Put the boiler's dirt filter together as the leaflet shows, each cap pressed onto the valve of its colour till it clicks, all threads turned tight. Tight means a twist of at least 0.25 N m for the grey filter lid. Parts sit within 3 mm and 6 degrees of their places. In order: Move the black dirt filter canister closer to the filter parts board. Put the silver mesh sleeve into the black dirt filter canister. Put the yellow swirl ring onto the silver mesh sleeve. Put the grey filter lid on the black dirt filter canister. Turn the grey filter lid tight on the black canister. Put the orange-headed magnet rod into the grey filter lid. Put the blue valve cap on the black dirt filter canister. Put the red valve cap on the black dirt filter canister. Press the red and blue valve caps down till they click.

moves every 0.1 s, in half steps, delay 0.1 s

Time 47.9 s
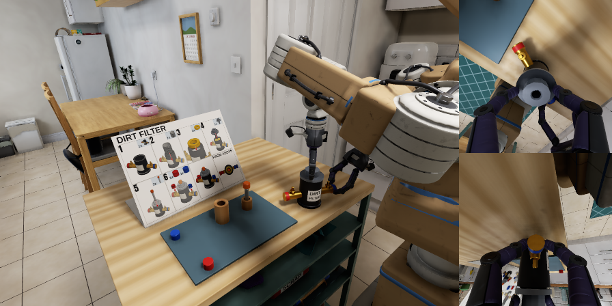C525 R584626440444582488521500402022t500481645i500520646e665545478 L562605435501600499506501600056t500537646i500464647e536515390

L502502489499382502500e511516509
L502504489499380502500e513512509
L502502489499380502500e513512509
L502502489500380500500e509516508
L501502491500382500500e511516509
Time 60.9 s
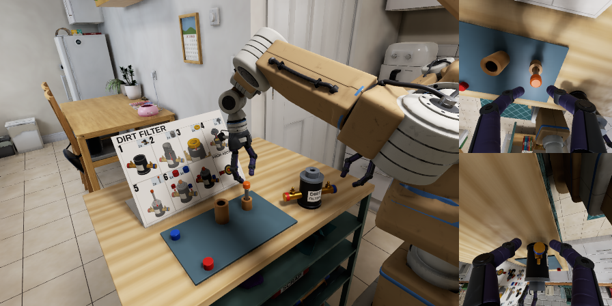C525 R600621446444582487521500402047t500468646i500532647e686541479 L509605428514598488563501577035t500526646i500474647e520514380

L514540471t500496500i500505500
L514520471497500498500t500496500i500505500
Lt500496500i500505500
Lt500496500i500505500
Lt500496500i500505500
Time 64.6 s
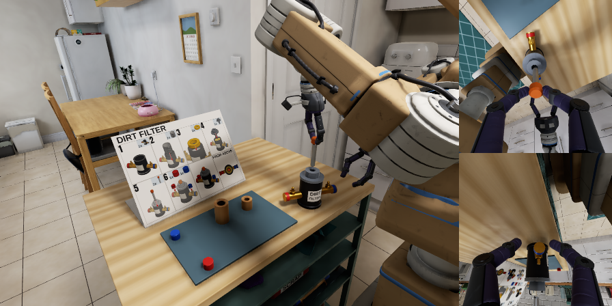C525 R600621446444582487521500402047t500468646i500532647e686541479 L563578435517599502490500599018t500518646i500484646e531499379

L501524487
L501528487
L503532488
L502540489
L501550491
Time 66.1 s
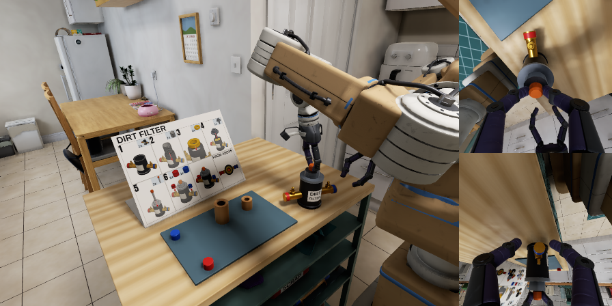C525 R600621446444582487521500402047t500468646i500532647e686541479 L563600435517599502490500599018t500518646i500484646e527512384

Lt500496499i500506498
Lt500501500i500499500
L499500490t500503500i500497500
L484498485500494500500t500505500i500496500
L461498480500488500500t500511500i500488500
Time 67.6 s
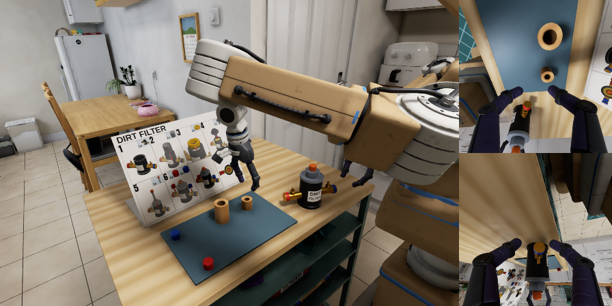C525 R600621446444582487521500402047t500468646i500532647e686541479 L503605416514598510439501579042t500529646i500471647e498516352

L392526446499468502500
L393528444497468501500
L401532444497468501500
L405536441498468499500
L412542441498470499500
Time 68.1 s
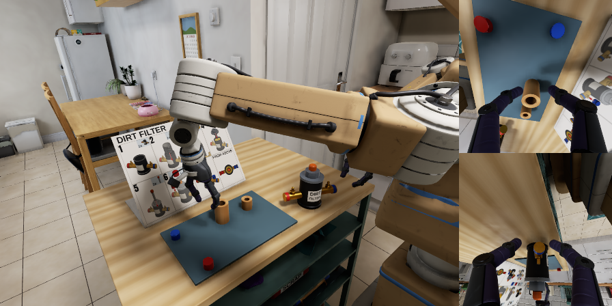C525 R600621446444582487521500402047t500468646i500532647e686541479 L473613403511598513419502558042t500529646i500471647e494523344

L421544442498470499500
L445542453497476501500
L472534466499484502500
L501520479499492502500
L517510485
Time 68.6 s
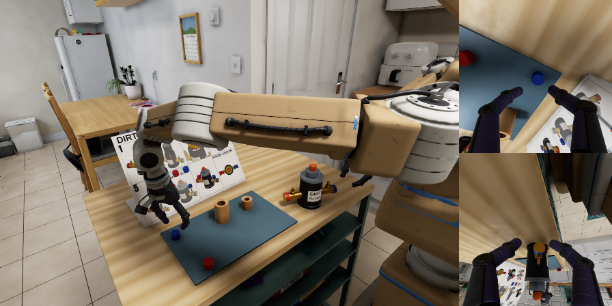C525 R600621446444582487521500402047t500468646i500532647e686541479 L455621395508599515409501542042t500529646i500471647e494531346

hold
hold
L531528489t500495500i500505500
L534548488499500497500
R502504497 L532554487t500495500i500505500
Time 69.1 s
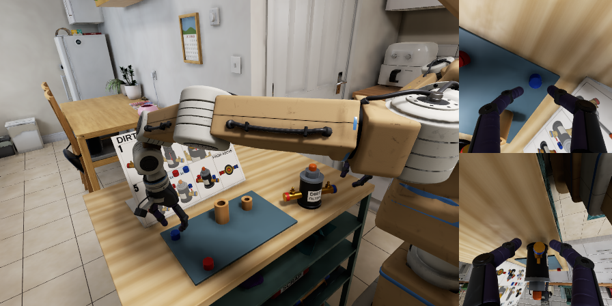C525 R600621446444582487521500402047t500468646i500532647e686541479 L455624396508599515409501542037t500527646i500473647e494532347

L527546487t500495500i500505500
L527532487t500495500i500505500
Lt500495500i500505500
Lt500496500i500505500
Lt500495498i500508497
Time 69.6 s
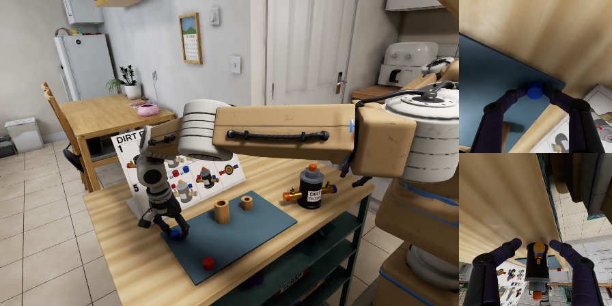C525 R600621446444582487521500402047t500468646i500532647e686541479 L455631396508599515409501541024t500520646i500479647e494537348

Lt500484493i500525489
Lt500474486i500539477
Lt500470484i500542474
Li500542474
L531502484t500474487i500539478
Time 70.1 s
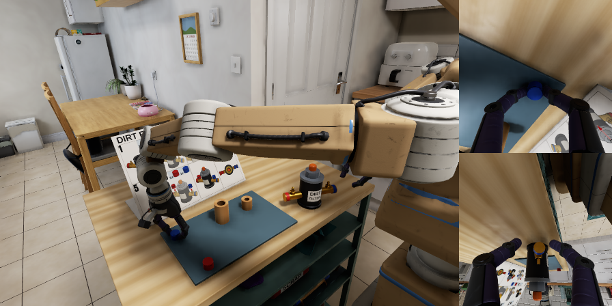C525 R600621446444582487521500402047t500468646i500532647e686541479 L455631396507599515409501541019t500517645i500481646e494537348

L537490486t500480491i500531485
L551474490499504494500t500486495i500523491
L579458498499516494500t500488495i500521492
L608448505499526497500t500487495
L627450510498532499500t500485494i500523490
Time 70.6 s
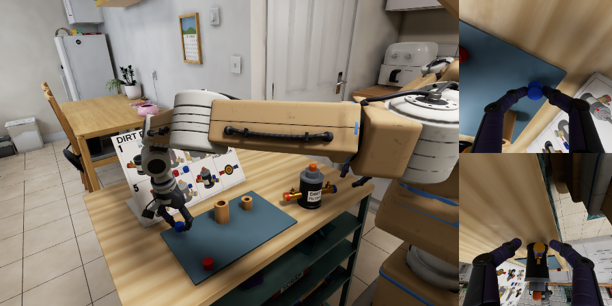C525 R600621446444582487521500402047t500468646i500532647e686541479 L463621398507598516411498547020t500518645i500481646e492529340

L633460511497536498500t500482492i500527487
L634464517498538496500t500479490i500532484
L635468519498538496500t500476488i500535481
L632470520498536496500t500473487i500539478
L629470521498536496500t500471484i500542474
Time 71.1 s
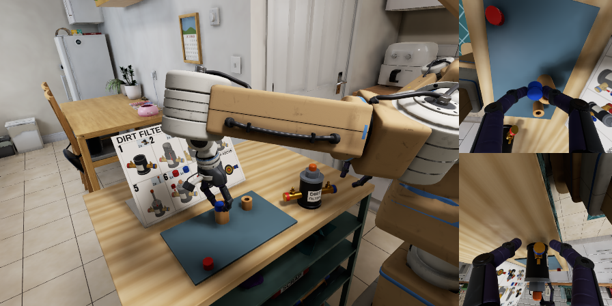C525 R600621446444582487521500402047t500468646i500532647e686542479 L494610404511599513429498571019t500517645i500481646e493522338

L627470524499536497500
L625470527499534497500t500472485
L623468526498534499500
L624466529498534499500t500474487i500540477
L623466531499534497500t500479490i500533483
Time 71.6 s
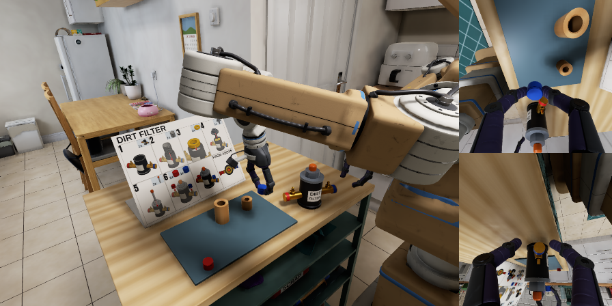C525 R600621446444582487521500402047t500468646i500532647e686541479 L525602412514599509455498589019t500517645i500481646e499517353

L620466531499534497500t500476488i500537479
L615464531499532497500t500479490i500534483
L618462535499532497500t500480491i500532484
L616464538498530499500t500486495i500524490
L613466542500526500500t500488496i500521492
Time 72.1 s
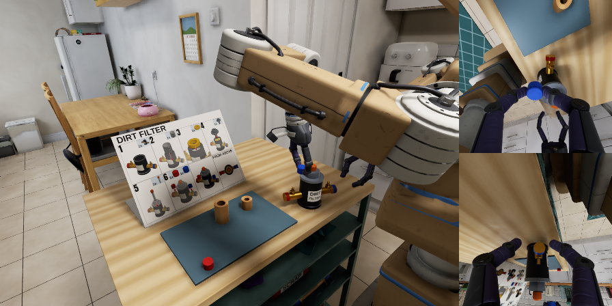C525 R600621446444582487521500402047t500468646i500532647e686541479 L553593421517598504480499598019t500517645i500481646e510512369

L609470546500516500500t500487495
L600484547
L576518544t500485494i500523491
L551556539t500482492i500527488
L523590524t500479490i500531485
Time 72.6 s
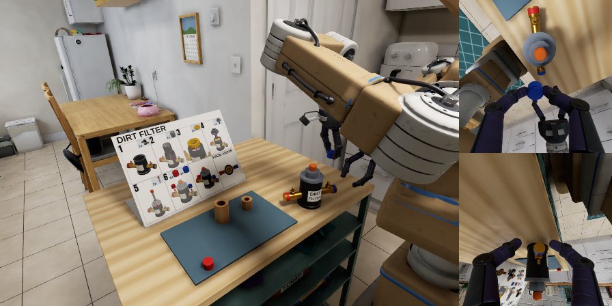C525 R600621446444582487521500402047t500468646i500532647e686541479 L578592436517599502490500599020t500518645i500482646e536511388

L505604508t500476488i500535481
L497590498t500473486i500539478
L497560493t500471484i500542474
L501532491
Lt500477489i500536481
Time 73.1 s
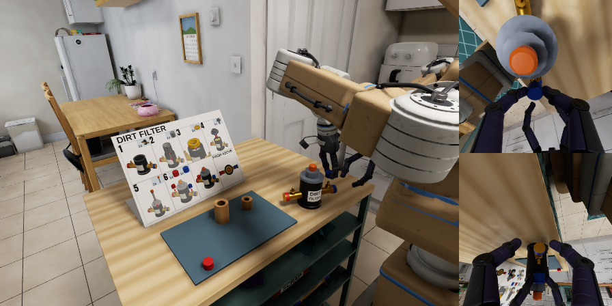C525 R600621446444582487521500402047t500468646i500532647e686541479 L578611438517599502490499599019t500517645i500481646e537523392

Lt500483493i500528487
Lt500488496i500521492
L499504490
L502512489t500487495
L504522490498500499500
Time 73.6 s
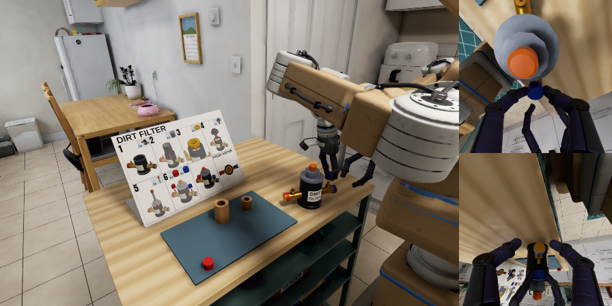C525 R600621446444582487521500402047t500468646i500532647e686541479 L578612438517598503490499599020t500518646i500482646e537524392

L503530492
L501532491
L499528490
L499524490
L501522491
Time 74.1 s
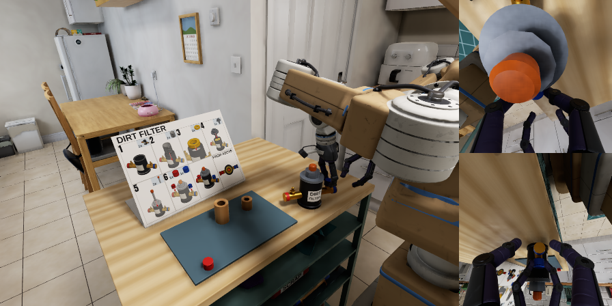C525 R600621446444582487521500402047t500468646i500532647e686541479 L578618438518598502490499599020t500518645i500481646e538528393

L499524490t500483493i500525489
L499524490t500480492i500529487
L499516490t500477489i500532484
L499504490t500475488i500537481e518500505
L499494490t500472486i500540477e513496506
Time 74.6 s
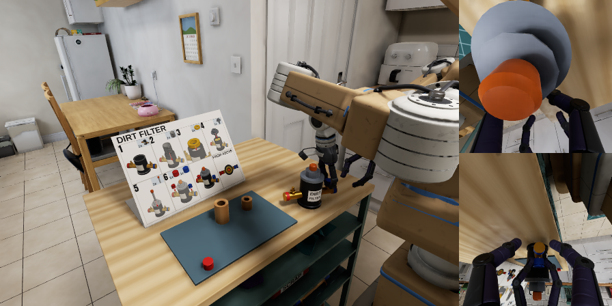C525 R600621446444582487521500402047t500468646i500532647e686542479 L578619438518598502490499599019t500518645i500482645e538528393

L502494489t500471485i500542475
Lt500473486i500539477
L502500489t500479490i500532484
Lt500485494i500523490
Lt500487495i500520492
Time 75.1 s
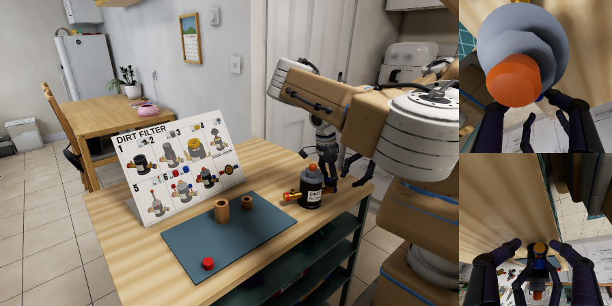C525 R600621446444582487521500402047t500468646i500532647e686541479 L578618438518598502490499599020t500518645i500482645e538527393

hold
Lt500493498i500511497
L501500491t500499500i500501500
Lt500502500i500498500
L501500491t500504499i500496499
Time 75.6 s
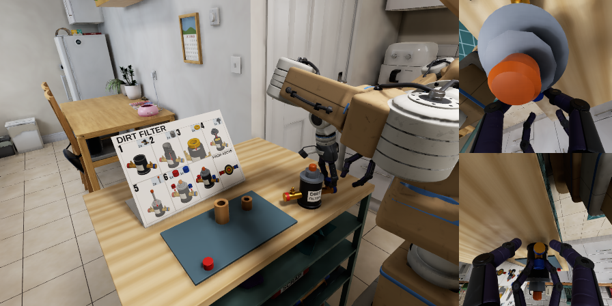C525 R600621446444582487521500402047t500468646i500532647e686541479 L578618438518598502490499599023t500520646i500480646e538527393

L501490491t500509500i500491500
L501472491499500502500t500509500i500491500
L499444490498500503500i500494501
L497412486498498506500
L478400474498498506500
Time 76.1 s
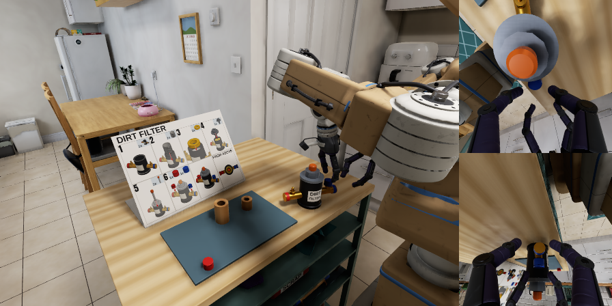C525 R600621446444582487521500402047t500468646i500532647e686541479 L578605438515599503490499599043t500530646i500471647e538518391

L451414454498500506500
L424442437497500505500
L407474426497500505500
L399500421497500505500
L398516418497500508500e430504443
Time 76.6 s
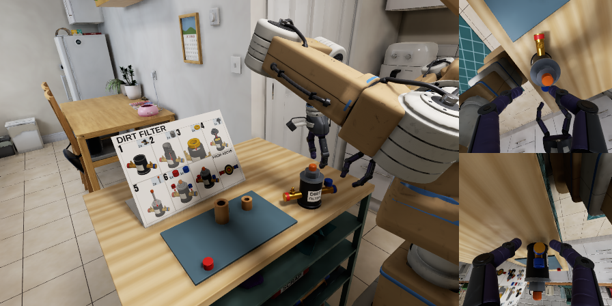C525 R600621446444582487521500402047t500468646i500532647e686541479 L558592425511599503489498599043t500530646i500470647e520508377

L400524419497500508500e442496442
L401526420496500507500e448498441
L402528423497500505500
L402534423498500506500
L402536423497500508500
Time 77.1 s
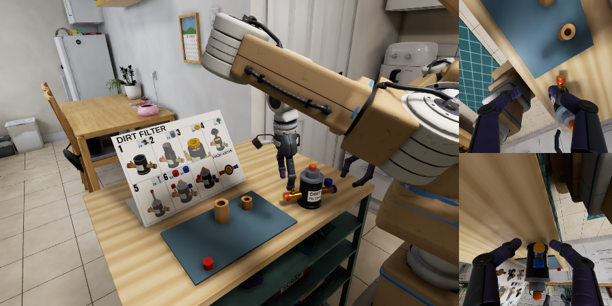C525 R600621446444582487521500402047t500468646i500532647e686542479 L533598407506600502490499599043t500530646i500470647e507507361

L404536424497500508500
L405536425498500506500
L404538424498500506500
L405538425
L404540424
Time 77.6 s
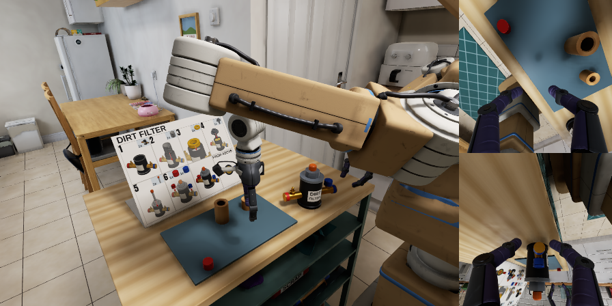C525 R600621446444582487521500402047t500468646i500532647e686542479 L507608388501600501490499599043t500530646i500470647e495514338

L405540425
L410542429
L423540439
L450534459
L475522477e495522530
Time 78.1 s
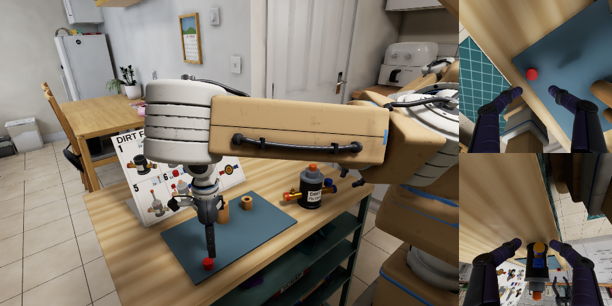C525 R600621445444582487521500402047t500468646i500532647e686542479 L482619370501600501490499599043t500530646i500470647e492525317

hold
hold
hold
L507520497t500496501i500505500
L507540497
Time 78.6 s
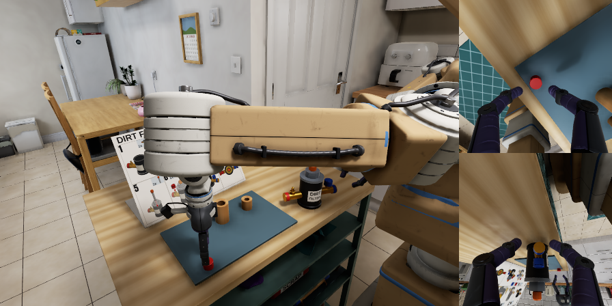C525 R600621446444582487521500402047t500468646i500532647e686541479 L481621369500600501490499599043t500530646i500471647e491526316

L505548496t500496500i500505500e494532553
L505542496t500494500i500505500e495532549
L506526494t500494500i500505500
Lt500495500i500505500
L505500496t500494500i500505500
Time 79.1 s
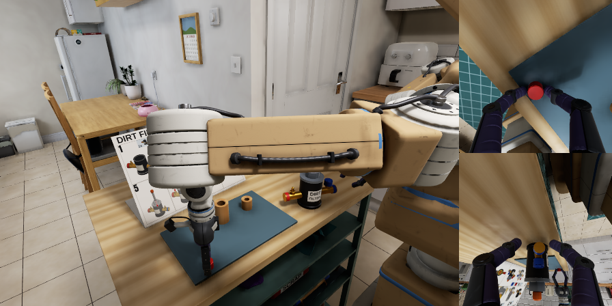C525 R600621446444582487521500402047t500468646i500532647e686542479 L481630369500600501490499599025t500521646i500479647e491532319

Lt500499500i500501500
Lt500488495i500518493
Lt500477489i500534483
Lt500469483i500543473
Lt500471484
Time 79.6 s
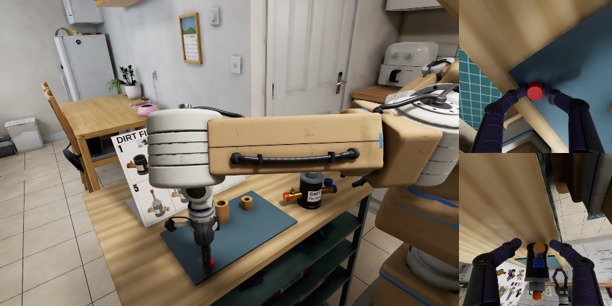C525 R600621446444582487521500402047t500468646i500532647e686542479 L481630370500600501490499599020t500518645i500481646e491532319

L505498496t500471484i500543473
L508486503
L517474514
L543468537
L564468560
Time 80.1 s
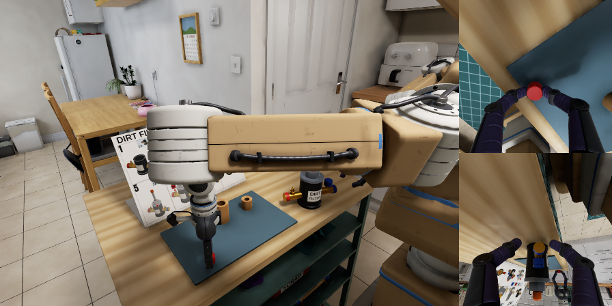C525 R600621445444582487521500402047t500468646i500532647e686542479 L485626374500600501490499599019t500517645i500481646e491530322

L580470572
L586472576
L589476576
L591476577e534490629
L592476575498500499500e542488627
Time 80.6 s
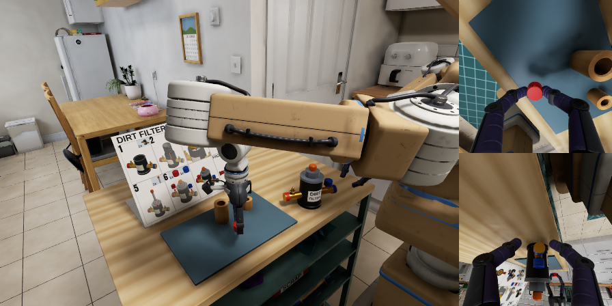C525 R600621446444582487521500402047t500468646i500532647e686542479 L504619393500600501490499599019t500517645i500481646e492527339

L590476574e553484622
L591478573e562482615
L591478573e571490612
L591480570e575498602
L591482570500500500500
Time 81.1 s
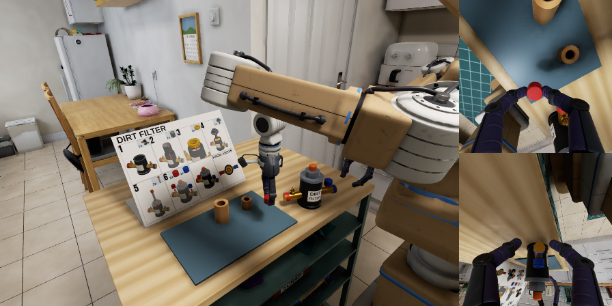C525 R600621446444582487521500402047t500468646i500532647e686541479 L529613416500600500490500599019t500517645i500481646e508520369

L589484569
L584488561e591506580
L566498542e578502559
L540506523e557510541
L517508506e533518526
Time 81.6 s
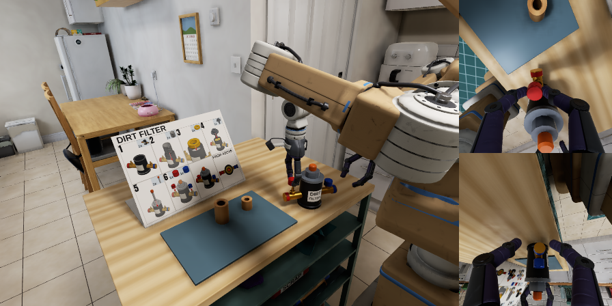C525 R600621446444582487521500402047t500468646i500532647e686541479 L547610431499600500490500600019t500517645i500481646e525518384

Le521514516
hold
hold
L501508491
L499516490
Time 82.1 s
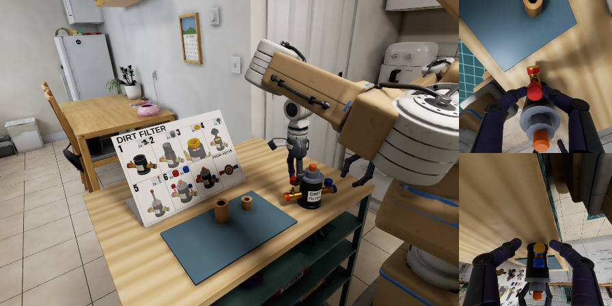C525 R600621446444582487521500402047t500468646i500532647e686542479 L548611432500600500490500600019t500517645i500481646e526518385

L498522489
L500524488
L502522489
L501518491
L501512491
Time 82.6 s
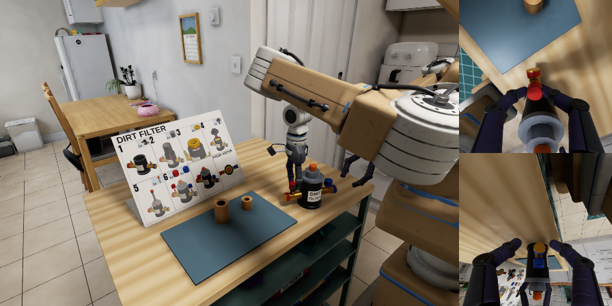C525 R600621446444582487521500402047t500468646i500532647e686542479 L547616432500600500490500600019t500517645i500481646e525521385

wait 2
Lt500478490i500535482
L504500490t500492498i500513496
Lt500501500i500499500
L502496489t500503500i500497500
L502480489t500504499i500496499
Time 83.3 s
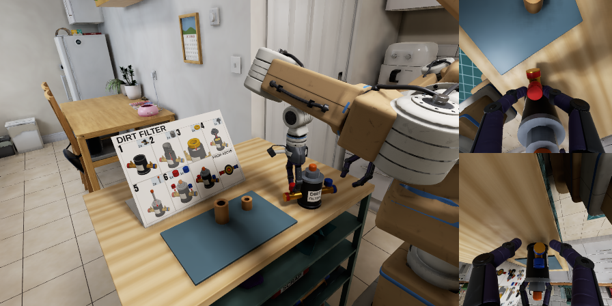C525 R600621446444582487521500402047t500468646i500532647e686542479 L547616432500600500490500600024t500520646i500479647e525521385

R499500494t500505500i500494500 L502464489t500496499i500508498
R494494491500502496500 L502462489t500483494i500526490
R486486489502502489500t500506500i500494500 L504474490t500472488i500539480
R469476482506504480500t500506500i500494500e390444501 L502488489t500500503i500499503
R451466476507506471500t500506500i500494500e357428490 L501498491t500505505i500493507e515512514
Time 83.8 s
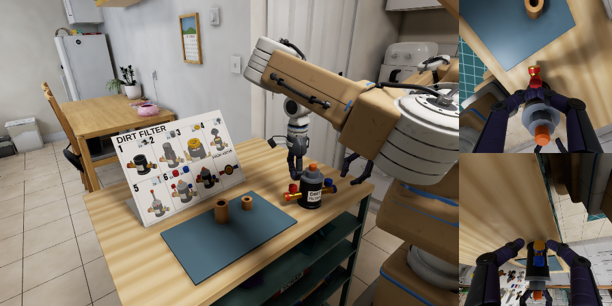C525 R597618445449585489520500402033t500475646i500525647e675535480 L548608431500600500490500600000t500508642i500496641e525516384

R442462472507508467500t500506500i500494500e346428470 Lt500503504i500494506
R440460471507510467500t500506500i500494500e359434453 Lt500497501i500501502
R442462472507510467500t500506500i500494500e376448442 Lt500495500i500505500
R447468471504510467500t500506500i500494500 Lt500494500i500506500
R460482474502508475500t500506500i500494500 Lt500495498i500508497
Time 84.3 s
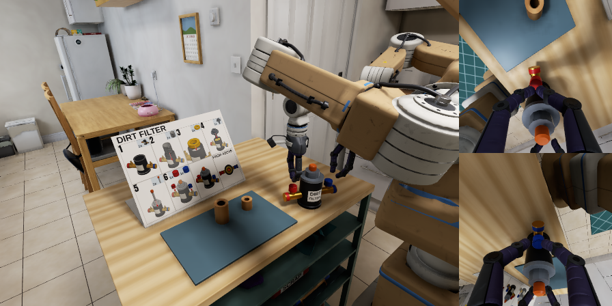C525 R582609439476597497512500401014t500485646i500516647e640517467 L547608431500600500490500600000t500508646i500493647e525516384

R474498481501506484500t500506500i500494500 Lt500483491i500525486
Rt500506500i500494500 Lt500487494i500519491
R500504493501500498500t500506500i500494500 Lt500495498i500508497
Rt500505500i500494500 L505502492t500498499i500504498
Rt500504498i500493497 Li500504498
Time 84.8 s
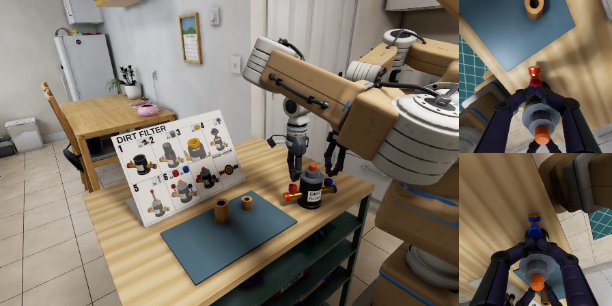C525 R578608438483598498510500401000t500494647i500508648e633517463 L547608431500600500490500600000t500507646i500494647e525516384

Rt500514493i500479489
Rt500510495i500486493 Li500504498
Rt500504499i500494498 Lt500498499
Rt500503499i500495498
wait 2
R505500496t500503498 L505502492
Ri500495498 L507502493
R506500494
hold
